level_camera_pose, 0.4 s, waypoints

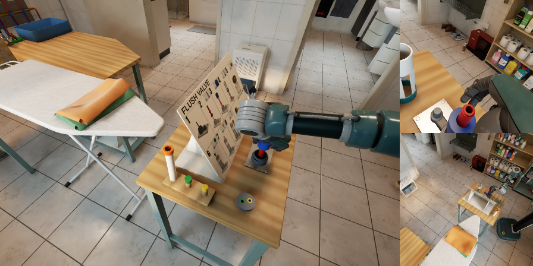R 219 461 429, -2 93 37, 100 -1 7, 55, tips 15 11 125, 24 81 126, 7 82 126, -10 41 61, -22 39 56. Base. Head -3 45. Camera 575, 0 70 71, 100 0 0
R555615357498593537600499507055t500500500i500500500m500500500r500500500l500500500 B500500500 E500500

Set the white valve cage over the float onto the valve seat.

R555596359492594533596499526079t500489500i499512500m500512499r500498504l501500504 E501500
